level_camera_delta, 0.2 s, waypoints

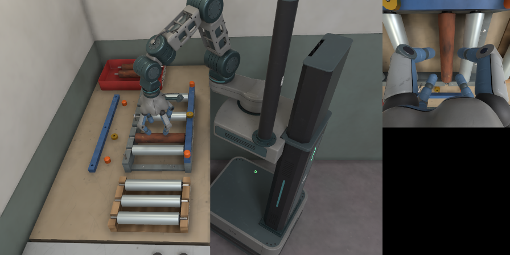R -172 809 826, 0 100 0, -74 0 -67, 70, tips 0 -44 158, 44 0 157, 0 45 157, -44 0 157. Base. Camera 933, -4 71 71, 100 5 0

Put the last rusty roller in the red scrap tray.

R500523498500502500501t500500500i500500500m500500500r500500500 B500500500
